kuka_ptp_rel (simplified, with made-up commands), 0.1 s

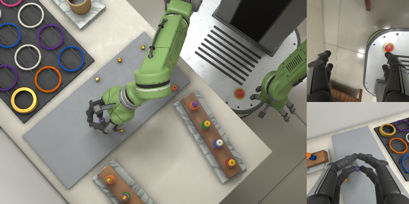R joints -18 -14 49 86 116 110 -86, 569 -167 870, 56 -32 -76, -50 -87 0, 0, tips 18 -7 146, 18 7 146, -18 11 147, -18 -14 147. L joints -8 -26 6 59 150 50 -81, 139 240 393, -2 20 -98, 0 -98 -20, 126, tips 18 74 147, 18 -74 147, -18 -74 147, -18 74 147. Torso joints 635. Base. Camera 589 38 2146, -11 -9 -99, -59 81 0

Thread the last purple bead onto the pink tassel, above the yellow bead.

R: PTP_REL {A1 -3.82, A2 -1.88, A3 1.59, A4 1.37, A5 -2.63, A6 2.61, A7 -0.24}
